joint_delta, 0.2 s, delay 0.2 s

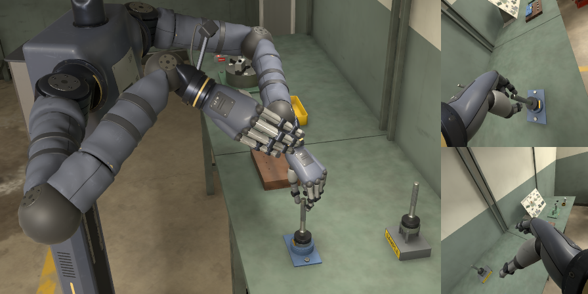R joints 73 70 -45 138 -130 87 -54, 509 -250 506, 63 50 -60, 64 -76 3, 96, tips 15 -12 123, 21 106 124, 4 106 125, -13 107 122, -28 104 102. L joints 74 25 -96 96 49 -50 45, 537 -15 152, -1 1 -100, -76 65 1, 10, tips 15 -29 124, 15 -65 126, 7 -44 74, -10 -40 66, -22 -39 59. Torso joints 862. Base. Camera 634 -1154 1023, -21 82 -53, 97 22 -5

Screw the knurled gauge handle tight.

R501500501499502500499500 L436389560486321132972500t500500500i500501500m500500500r500500500l500500500 T499
